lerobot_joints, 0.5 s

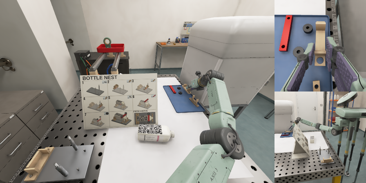R joints 59 83 -57 47 -102 67 -23, 929 -417 72, 69 5 -72, 7 -100 0, 23. Torso joints 605. Base. Head 0 34. Camera 244 0 503, 83 0 -56, 0 -100 0
{"j1.pos": 58.7, "j2.pos": 83.4, "j3.pos": -57.4, "j4.pos": 47.3, "j5.pos": -102.0, "j6.pos": 67.2, "j7.pos": -22.7, "grip.pos": 19, "t1.pos": 605.1, "forward.pos": 0.0, "left.pos": 0.0, "turn_left.pos": 0.0, "pan.pos": -0.1, "tilt.pos": 34.4}

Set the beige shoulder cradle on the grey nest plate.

{"j1.pos": 56.3, "j2.pos": 90.1, "j3.pos": -55.9, "j4.pos": 41.7, "j5.pos": -99.7, "j6.pos": 71.2, "j7.pos": -23.5, "grip.pos": 11, "t1.pos": 605.0, "forward.pos": 0.0, "left.pos": 0.0, "turn_left.pos": 0.0, "pan.pos": 0.0, "tilt.pos": 34.4}
